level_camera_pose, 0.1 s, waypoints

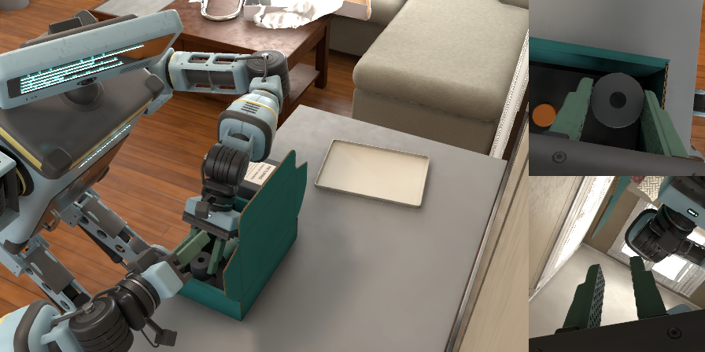R -126 685 637, 55 4 84, -63 68 37, 26. L -144 875 759, -28 85 -44, -85 0 53, 45. Base. Camera 949, -1 65 76, 100 2 0
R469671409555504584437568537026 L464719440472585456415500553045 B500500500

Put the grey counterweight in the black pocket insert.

L464721440473585455415500552037
